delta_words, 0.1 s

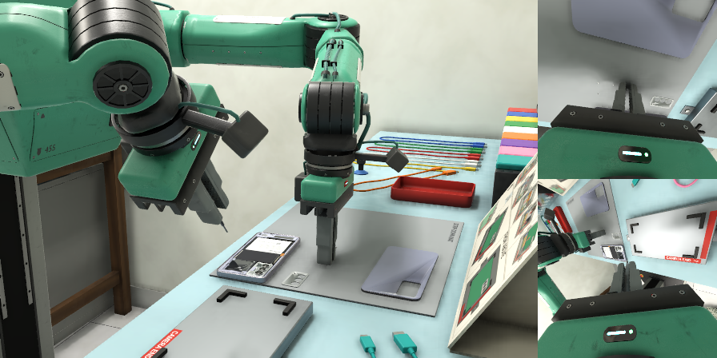R -56 182 569, 26 76 59, -31 65 -70, 8. L 82 325 793, 0 100 0, -36 0 -93, 8. Base. Camera 337, 0 26 97, 100 0 0

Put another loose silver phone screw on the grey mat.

R right 0 close 8 L left 1 up 9 near 1 close 3 B500500500
